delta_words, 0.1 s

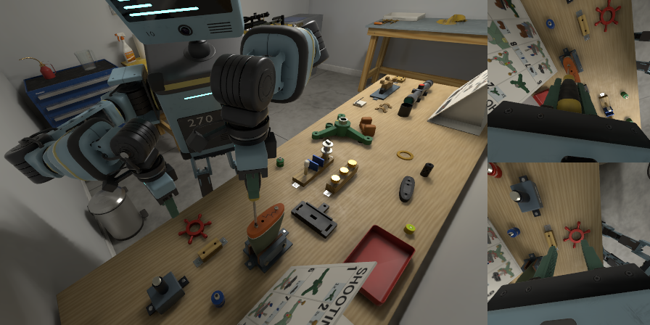R -236 437 360, 0 100 1, -66 -1 75, 46. L -12 322 305, -1 100 0, -8 0 100, 29. Base. Camera 619, -6 65 76, 100 9 0

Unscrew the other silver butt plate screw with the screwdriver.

R right 0 L right 1 up 4 away 1 cw 23 close 29
